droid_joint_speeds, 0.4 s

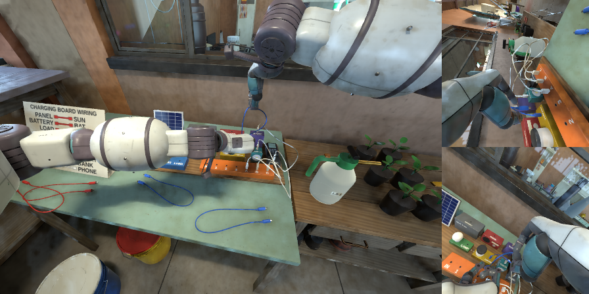R joints 127 36 -84 110 63 -88 73, 744 -28 328, 0 0 -100, 100 1 0, 0, tips 24 48 134, 28 64 136, 9 55 80. L joints 105 47 -89 122 22 -42 6, 733 4 160, 77 3 -64, -14 98 -12, 11, tips 21 -36 154, 23 -80 155, 9 -54 93. Torso joints 408. Base. Camera 229 12 587, 75 10 -66, 14 -99 0

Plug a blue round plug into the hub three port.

[0.00, 0.00, 0.00, 0.00, 0.00, 0.00, 0.00, 1.00, 0.000, 0.000, 0.000, 0.000, 0.000, 0.000, 0.000, 0.000, 0.000, -0.02, 0.00, 0.00, -0.02, -0.03, 0.01, 0.00, 0.90, 0.000, 0.000, 0.000, 0.000, 0.000, 0.000, 0.000, 0.000, 0.000, 0.000, 0.000, 0.000, 0.000]
